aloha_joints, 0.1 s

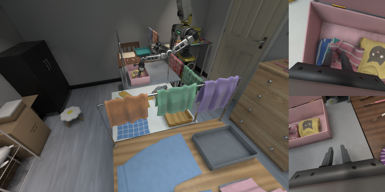R joints 3 6 -21 124 -8 -87 21, 443 -142 929, 64 0 -77, -1 -100 0, 24. L joints 57 3 -21 32 14 -70 9, 656 197 859, 30 3 -95, 0 -100 -3, 26. Torso joints 486. Base. Camera 809 1454 1583, -12 -76 -64, -98 20 -6
[0.988, 0.045, -0.364, 0.565, 0.249, -1.221, 0.159, 0.23, 0.050, 0.102, -0.367, 2.161, -0.144, -1.526, 0.366, 0.22, 0.486, 0.000, 0.000, 0.000]

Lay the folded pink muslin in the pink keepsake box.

[0.994, 0.023, -0.358, 0.558, 0.253, -1.223, 0.173, 0.23, 0.050, 0.102, -0.367, 2.161, -0.144, -1.526, 0.366, 0.22, 0.486, 0.000, 0.000, 0.000]
